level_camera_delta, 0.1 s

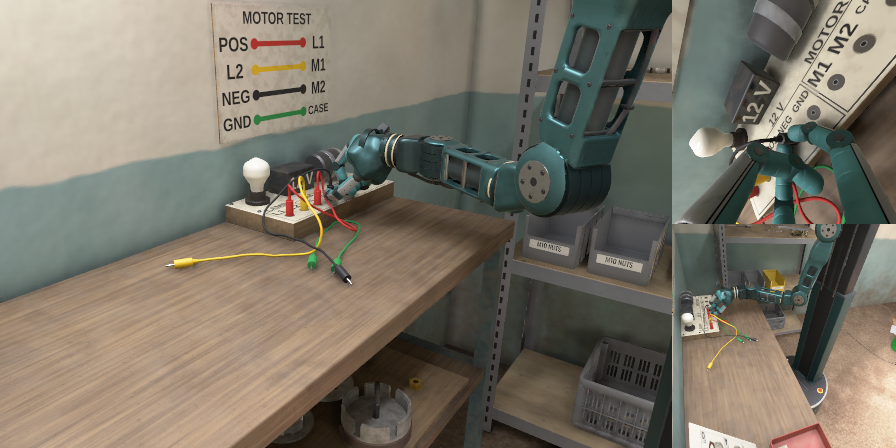R -6 301 1035, -63 63 45, 51 77 -37, 21, tips 0 30 105, 12 7 149, -11 7 149. Base. Camera 359, 0 34 94, 100 -1 0

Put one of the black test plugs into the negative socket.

R500496500500500500485t500500500i482489488m518489488 B500500500
